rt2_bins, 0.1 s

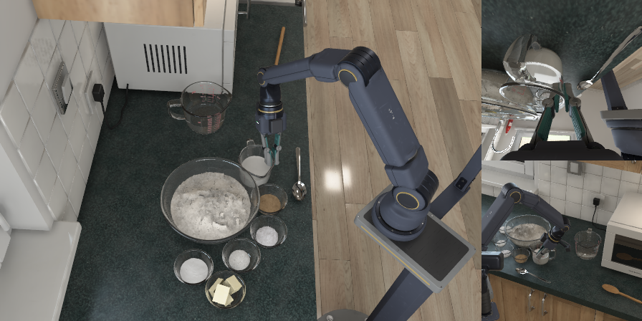R 450 108 76, -42 28 -86, -45 -89 -7, 8. Camera -53 741 1182, 41 -42 -81, -68 -74 4

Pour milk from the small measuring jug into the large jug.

0 128 124 138 128 128 128 255
